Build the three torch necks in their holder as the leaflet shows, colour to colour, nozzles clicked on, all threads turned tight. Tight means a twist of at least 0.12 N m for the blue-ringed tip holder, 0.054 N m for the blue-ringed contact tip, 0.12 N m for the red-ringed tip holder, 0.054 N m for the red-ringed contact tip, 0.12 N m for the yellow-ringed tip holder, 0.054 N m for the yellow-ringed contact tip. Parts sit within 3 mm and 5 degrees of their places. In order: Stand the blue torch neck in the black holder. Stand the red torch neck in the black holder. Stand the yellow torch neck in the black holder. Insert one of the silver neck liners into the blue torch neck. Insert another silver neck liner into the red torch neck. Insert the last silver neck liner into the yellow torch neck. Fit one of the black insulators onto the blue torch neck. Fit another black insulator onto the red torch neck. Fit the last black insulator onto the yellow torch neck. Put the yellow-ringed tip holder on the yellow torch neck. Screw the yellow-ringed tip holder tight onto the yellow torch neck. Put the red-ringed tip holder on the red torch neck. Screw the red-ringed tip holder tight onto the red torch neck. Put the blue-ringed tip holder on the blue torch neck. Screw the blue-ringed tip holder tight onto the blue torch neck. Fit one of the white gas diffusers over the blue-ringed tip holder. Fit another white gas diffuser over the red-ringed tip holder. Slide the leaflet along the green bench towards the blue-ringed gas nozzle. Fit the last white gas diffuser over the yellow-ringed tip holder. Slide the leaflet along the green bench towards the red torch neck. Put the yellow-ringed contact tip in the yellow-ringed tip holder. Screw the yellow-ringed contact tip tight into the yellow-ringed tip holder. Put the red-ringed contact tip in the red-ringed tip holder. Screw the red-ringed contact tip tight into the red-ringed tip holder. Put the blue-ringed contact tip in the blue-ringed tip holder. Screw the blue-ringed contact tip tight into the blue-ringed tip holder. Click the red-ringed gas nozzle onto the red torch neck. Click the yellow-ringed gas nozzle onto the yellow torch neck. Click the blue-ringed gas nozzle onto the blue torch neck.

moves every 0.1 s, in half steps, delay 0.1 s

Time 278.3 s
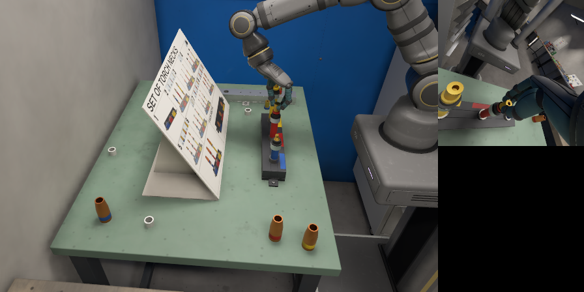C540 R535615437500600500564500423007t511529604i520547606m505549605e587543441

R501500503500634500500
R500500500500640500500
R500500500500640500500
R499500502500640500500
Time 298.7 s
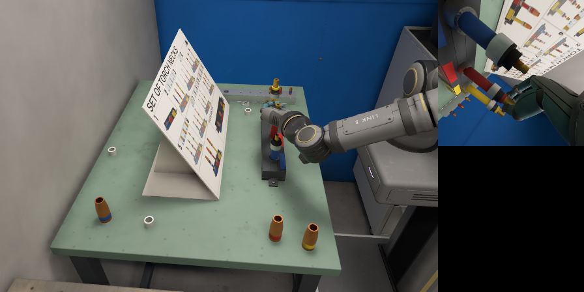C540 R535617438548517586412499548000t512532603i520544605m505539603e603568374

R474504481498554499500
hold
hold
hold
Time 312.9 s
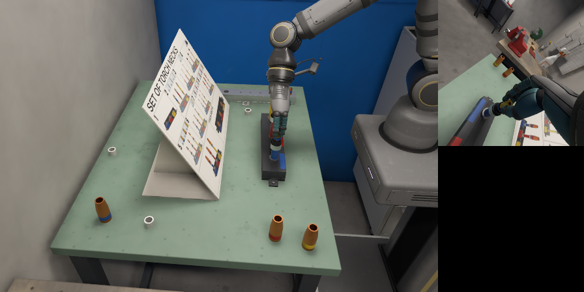C540 R533620415501600500460500409008t512528605i520547606m505550606e607532434

R500500500500636500500
R499500502500618500500
R499500502499600502500
R499500502501584503500
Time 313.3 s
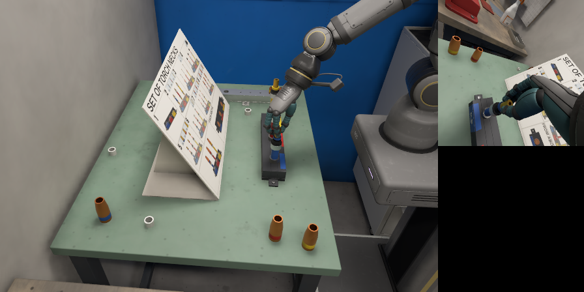C540 R533620415501600500407501463007t512529605i520547606m505550606e621530428

R498500499499578502500
R498498499499574502500
R496498498499576502500
R497498501500576500500
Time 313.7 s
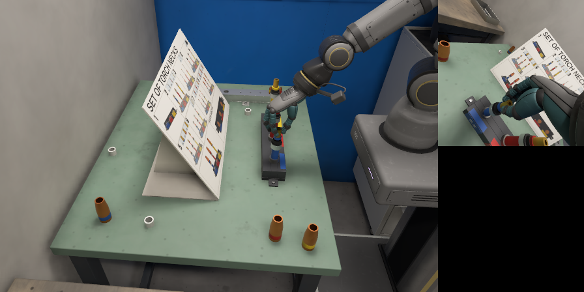C540 R533619415500600500400500499007t512529605i520547606m505550606e625530422

R497500501500590500500t502505499i499498499e513532375
R497500501500608500500
R497504501500628500500
R499506502501636498500t502507498
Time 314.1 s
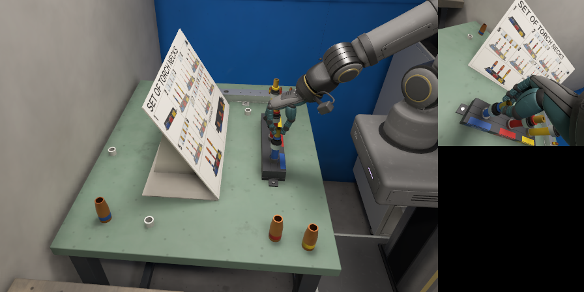C540 R533619415500600500421500562008t512528605i520548606m505550606e627538399

R499506502500640500500i500497499
R499504502500640500500
R499504502500640500500
R501504503498640499500
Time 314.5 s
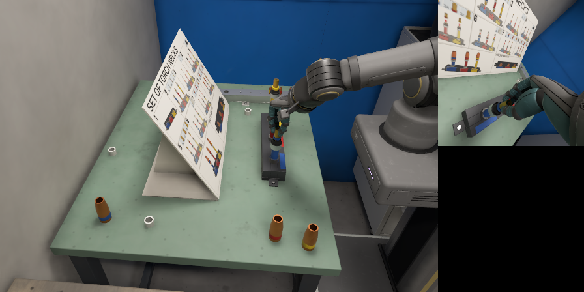C540 R533619415499600500490500599007t512529605i521547606m505550606e616554380

R501502503498640499500
R501502503498638499500
R499502502499612497500
R499502502499568497500
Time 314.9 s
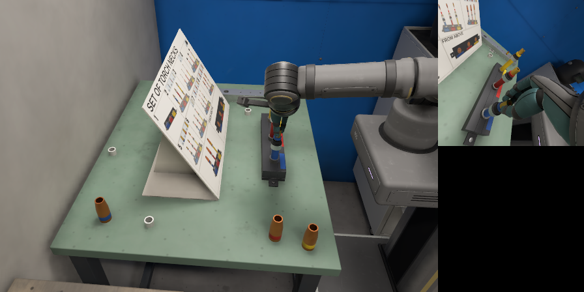C540 R533620415500600500554500584007t513528605i521547606m505550606e598565378

hold
hold
hold
R499498502499492502500i499498499
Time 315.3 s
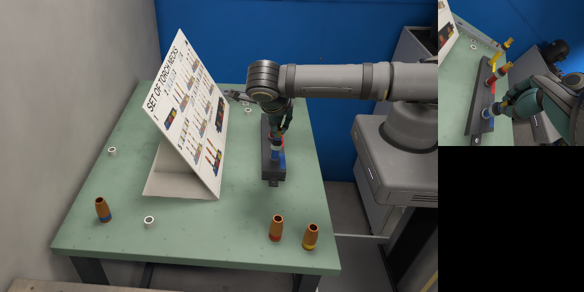C540 R533620415501600500565499576008t513528605i521547606m505550606e594567379

R499498502499454502500t501503499i500499499m500498499
R499498502497412501500t500499500i500501500m500501500
R502498501497378501500e608444490
R502498501499362502500t499499500i500502500m500502500
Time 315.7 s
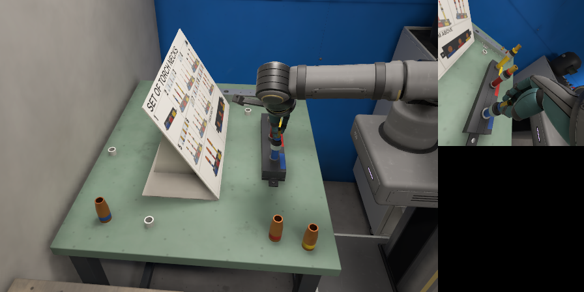C540 R533620415501600500533500594010t513527605i521548605m505550605e603563377

R502496501499358502500t499498500i500502500m500503500
R502496501500356500500t499497500i500504500m500504500
R501496503500356500500t500495500i500507500m500505500
R499498502502356501500t500497500i499506500
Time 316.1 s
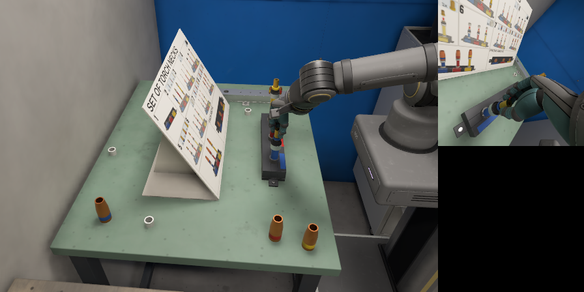C540 R533620415501600499455501589017t513524605i521552605m505554605e621549383

R499500502501356503500
R500502500499362502500
R502504501500380500500
R502506501500402500500e487454641
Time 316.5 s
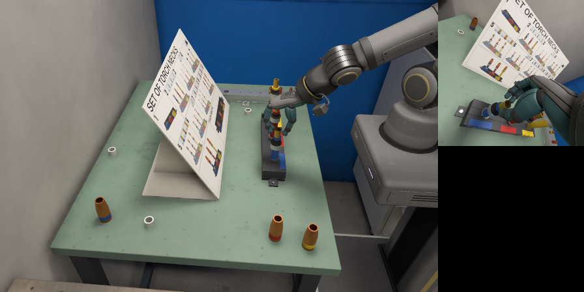C540 R533619415500600500403500524022t513522605i520556605m505556605e627533409

R501508503500416500500
R500506504500422500500e480486583
R500506504501422498500
R499504506501422498500
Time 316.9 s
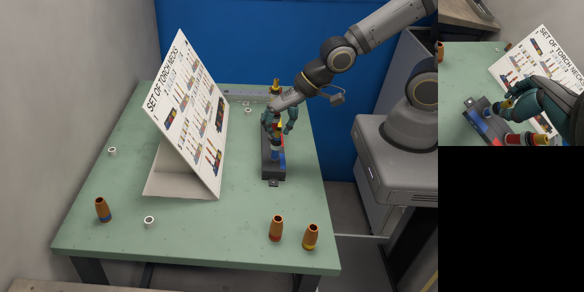C540 R534620415501600500402501480022t513522605i520556605m505556605e624530425

R496500503500420500500
R496498503499404502500
R496498500499386502500
R497498501499368502500
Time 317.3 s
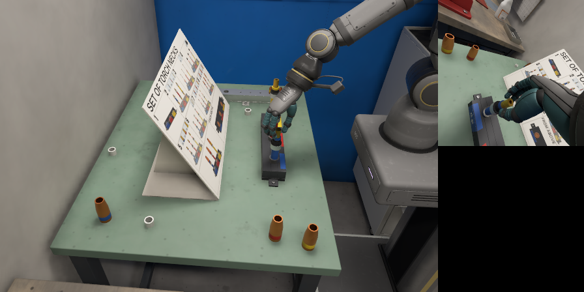C540 R533620415501600500428501431022t513522605i520556605m505556605e617530430

R496498503499362502500
R498500504499360502500
R500500504498360499500
R500502504500360500500
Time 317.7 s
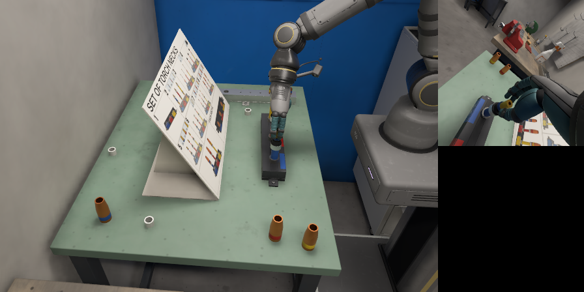C540 R533620415500600500499500400022t513522605i520556605m505556605e601535436

R498500504500360500500
R499500502500360500500
R499500502501364498500
R500500500501396498500
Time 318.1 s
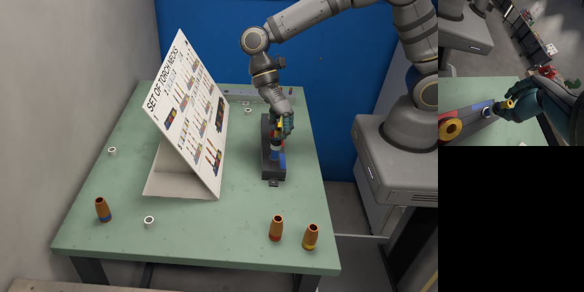C540 R533620415500600499571500430022t513522605i520556605m505557605e586543438

hold
R500500500500478500500
hold
R499500502
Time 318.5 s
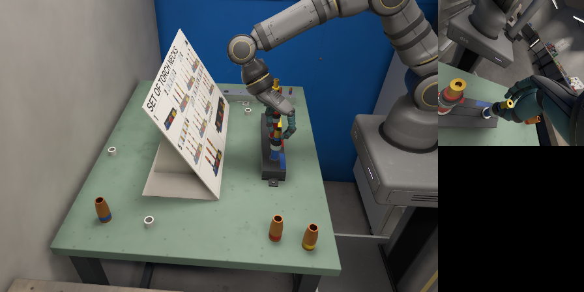C540 R533620415500600499582499443022t513522605i520556605m505557605e582546437

hold
Rt500507500i500495500m500495500
Rt500508500
Ri500494500m500495500
Rt500507500i500494500m500494500
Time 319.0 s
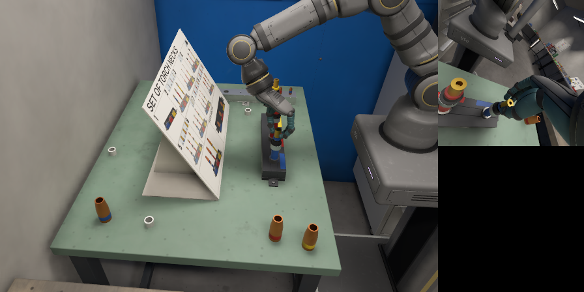C540 R533620415500600500582500442011t513528605i520551606m505552606e582546437

Rt500502500i500494500m500494500
Rt500505498i500498499m500499499
Rt501510496i499498498m500498497
Rt501514495i499497498m500496497
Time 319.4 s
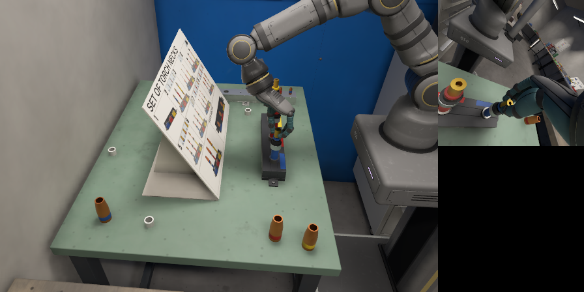C540 R533620415500600500582500442009t513529605i520550605m505551606e582546437

R500500500500516500500i499495498
R502498501500556500500
R502498501500598500500m499494497
R501498503500628500500
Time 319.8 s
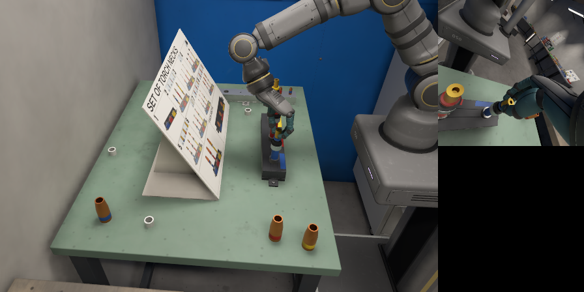C540 R533620415500600500558500419007t512531604i521550605m505551605e585543438

R501498503500638500500
R499498502500640500500
R499498502500640500500
R499498502500640500500
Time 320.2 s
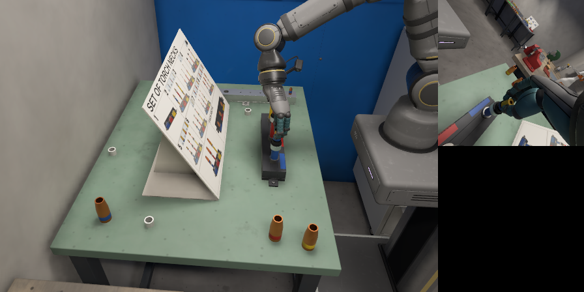C540 R533620415500600500482500402007t512531604i521549605m505551605e600535437

R501498503499640502500
R501498503499640502500
R502498501499632502500
R502498501500612500500
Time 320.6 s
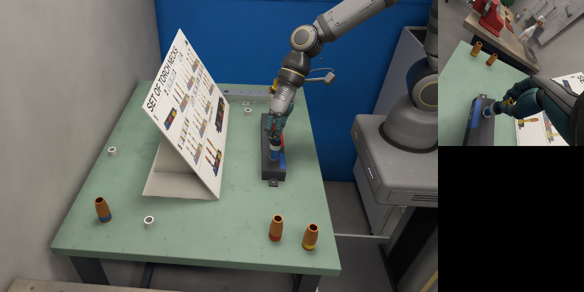C540 R533620415501600500418501443007t512531604i521549605m505551605e616530430

R499498502500592500500
R499498502500578500500t503511496
R497498501499574502500
R498496499499574502500e523506444
